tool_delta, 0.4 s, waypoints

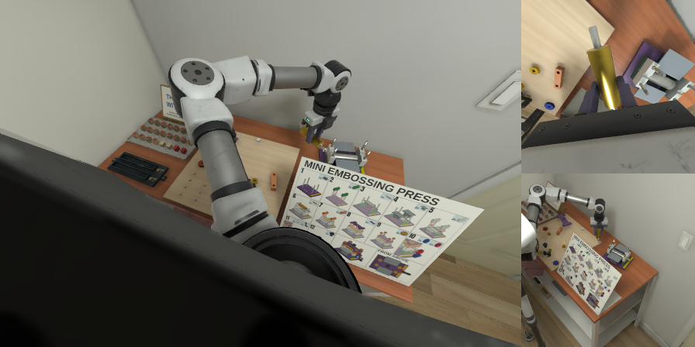R 196 473 480, 0 100 0, 86 0 51, 32. Base. Head 22 56. Camera 642, 0 83 56, 100 0 0

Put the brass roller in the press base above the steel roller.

R461573496500500448487 B500500500
